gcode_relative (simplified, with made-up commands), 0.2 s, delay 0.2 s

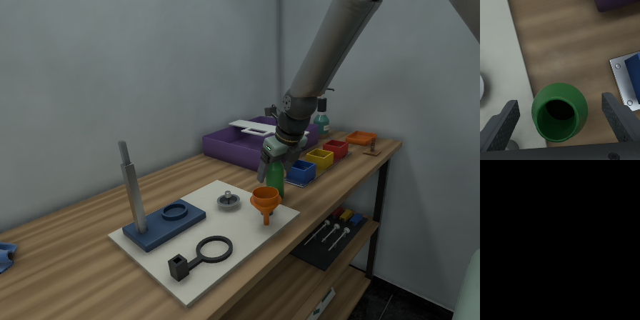R 582 -113 77, 39 -8 -92, -20 -98 0, 88. Base. Camera 146 463 418, 65 -66 -38, -73 -68 -6

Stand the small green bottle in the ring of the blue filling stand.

G4 P0
